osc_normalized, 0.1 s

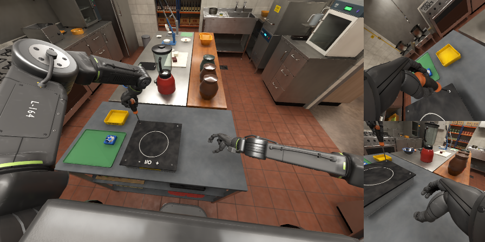R 418 -116 173, -13 51 -85, 97 25 1, 44, tips 12 11 104, 20 67 105, 5 68 105, -8 34 55, -18 33 50. L 581 326 252, 0 -1 -100, 14 -99 1, 26, tips 12 -18 105, 20 -56 105, 4 -57 105, -9 -36 47, -18 -35 43. Base. Head 6 51. Camera 129 7 721, 62 6 -78, 10 -99 0

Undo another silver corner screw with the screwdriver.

[0.000, 0.000, 0.000, 0.000, 0.000, 0.000, -0.10, 0.000, 0.000, 0.000, 0.000, 0.000, 0.000, 0.000, 0.000, 0.000, 0.000, 0.000, 0.000, 0.000, 0.000, 0.000, -0.002, -0.003, 0.029, -0.004, -0.001, -0.027, 0.73, 0.000, 0.000, 0.000, 0.000, 0.000, 0.000, 0.000, 0.000, 0.000, 0.000, 0.000, 0.000, 0.000, 0.000, 0.000, 0.000, 0.000, 0.000, 0.000, 0.000]
